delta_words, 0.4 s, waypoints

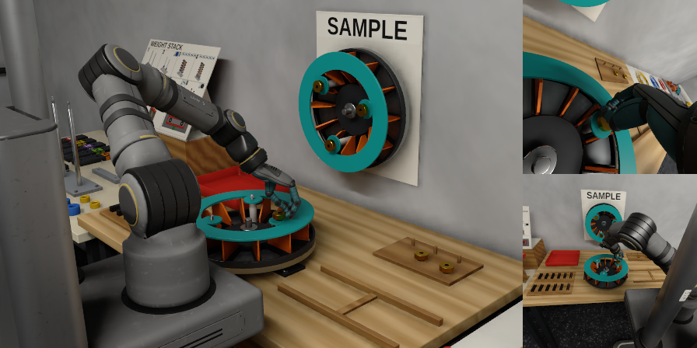R 21 518 1299, 0 100 1, 98 0 -20, 0, tips 24 45 96, 18 50 103, 4 55 105. Base. Camera 1430, -1 31 95, 100 4 0

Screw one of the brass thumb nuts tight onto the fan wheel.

R left 4 up 5 near 6 tipnear 1t493487506i499500500m500500499 B500500500
